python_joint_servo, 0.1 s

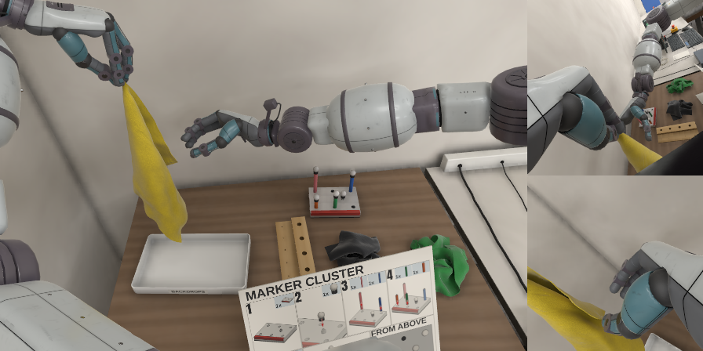R joints 100 20 -103 82 83 3 86, 784 265 392, -20 95 -25, 98 20 -1, 39, tips 22 29 153, 30 87 154, 6 88 154. L joints 92 48 -34 70 110 -101 -50, 739 373 613, 5 -25 -97, -18 95 -25, 0, tips 13 -52 152, 27 -55 152, 6 -65 157. Torso joints 531. Base. Camera 28 240 931, 73 -14 -66, -24 -97 -6
right.servo_j([1.748, 0.341, -1.795, 1.436, 1.448, 0.058, 1.493])
right.gripper.move(0.039)
right.move_thumb(0.022, 0.029, 0.153)
right.move_index(0.030, 0.087, 0.154)
right.move_middle(0.006, 0.088, 0.154)
left.servo_j([1.599, 0.841, -0.596, 1.220, 1.922, -1.761, -0.879])
left.gripper.move(0.000)
left.move_thumb(0.013, -0.052, 0.152)
left.move_index(0.027, -0.055, 0.152)
left.move_middle(0.006, -0.065, 0.157)
torso.move(0.531)
base.move(0.000, 0.000, 0.000)

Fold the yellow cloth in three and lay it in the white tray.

right.servo_j([1.660, 0.322, -1.681, 1.417, 1.442, -0.003, 1.419])
right.gripper.move(0.035)
right.move_thumb(0.022, 0.032, 0.153)
right.move_index(0.030, 0.086, 0.154)
right.move_middle(0.006, 0.086, 0.154)
left.servo_j([1.599, 0.840, -0.596, 1.219, 1.922, -1.761, -0.879])
left.move_thumb(0.024, -0.073, 0.144)
left.move_index(0.028, -0.045, 0.148)
left.move_middle(0.007, -0.053, 0.150)
